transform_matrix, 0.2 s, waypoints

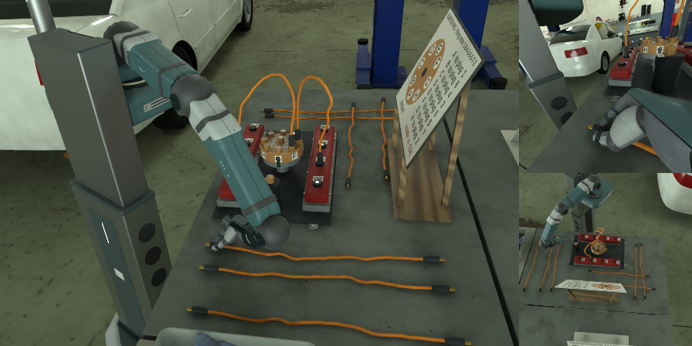R -61 -394 866, -43 61 -67, 85 52 -7, 5, tips 15 31 124, 16 60 125, 7 44 73. Base. Camera -647 -1099 1660, 62 57 -55, 64 -77 -7
matrix: -0.305 0.850 -0.429 -0.061 0.595 0.522 0.611 -0.394 0.743 -0.069 -0.666 0.866; gripper: 0.005; thumb: 0.015 0.031 0.124; index: 0.016 0.060 0.125; middle: 0.007 0.044 0.073
base: 0.000 0.000 0.000

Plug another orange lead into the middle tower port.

matrix: -0.305 0.851 -0.428 -0.061 0.596 0.521 0.611 -0.394 0.743 -0.068 -0.666 0.863; gripper: 0.003; thumb: 0.015 0.034 0.124; index: 0.016 0.057 0.125
